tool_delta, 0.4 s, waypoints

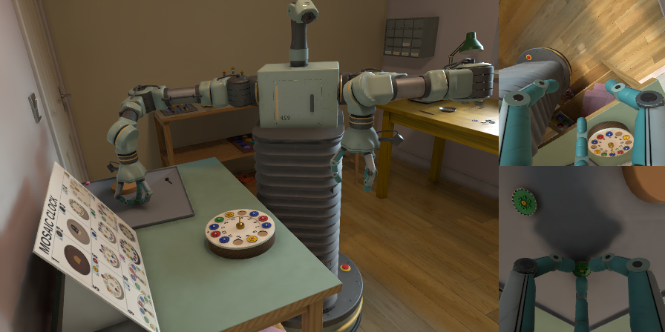R -410 549 1041, 1 100 0, 82 -1 57, 23, tips 0 -20 132, 18 10 132, -16 9 132. L 266 421 861, 0 100 0, 24 0 -97, 80, tips 0 48 147, 42 -24 147, -41 -24 146. Base. Camera 1368, -2 39 92, 100 6 0

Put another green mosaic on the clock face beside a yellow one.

R423552459501501481485t500501499i496498498m504498498 L501500500500500500501t500500500i500500500m500501500 B500500500
